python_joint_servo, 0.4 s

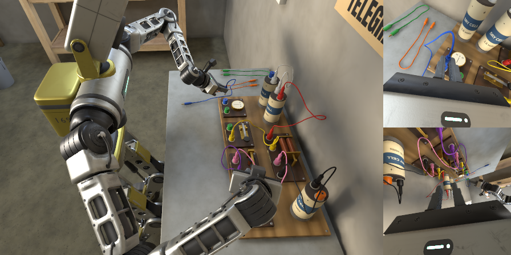R joints 37 57 -15 102 -79 84 -42, 465 -247 259, 26 70 -67, -94 34 0, 24. L joints 80 61 -112 129 12 -80 107, 461 278 120, 75 27 -60, 33 -94 -1, 11. Torso joints 413. Base. Camera 291 -582 845, 1 66 -75, 100 -4 -2
right.servo_j([0.649, 0.987, -0.268, 1.778, -1.380, 1.469, -0.726])
right.gripper.move(0.024)
left.servo_j([1.400, 1.063, -1.948, 2.243, 0.215, -1.395, 1.867])
left.gripper.move(0.011)
torso.move(0.413)
base.move(0.000, 0.000, 0.000)

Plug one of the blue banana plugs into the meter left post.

left.servo_j([1.354, 1.032, -1.956, 2.196, 0.159, -1.384, 1.904])
left.gripper.move(0.000)
